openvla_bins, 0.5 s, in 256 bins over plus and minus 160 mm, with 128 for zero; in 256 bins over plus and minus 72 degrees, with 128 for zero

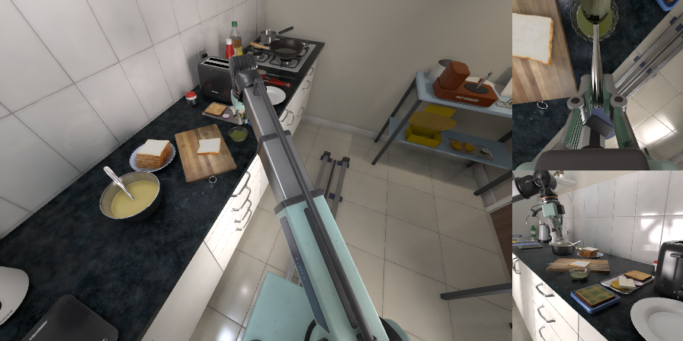R -56 -209 787, -6 45 89, 95 -23 19, 11. Base. Camera 669, 0 -62 -78

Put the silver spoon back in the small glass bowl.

127 132 132 128 128 127 0 128 128 128
